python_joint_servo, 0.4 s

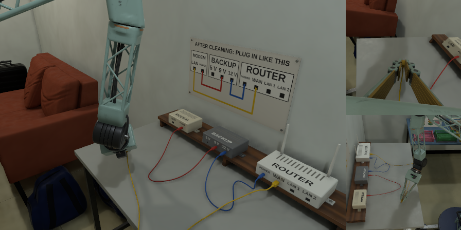R joints 26 64 128 -70 -52 -29, 669 -31 65, 44 61 -66, 88 -45 16, 11. Torso joints 248. Base. Camera 246 -870 672, 57 70 -44, 78 -63 1
arm.servo_j([0.451, 1.124, 2.239, -1.223, -0.909, -0.498])
arm.gripper.move(0.011)
torso.move(0.248)
base.move(0.000, 0.000, 0.000)

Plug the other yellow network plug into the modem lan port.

arm.servo_j([0.328, 1.095, 2.379, -0.724, -1.044, -0.857])
arm.gripper.move(0.000)
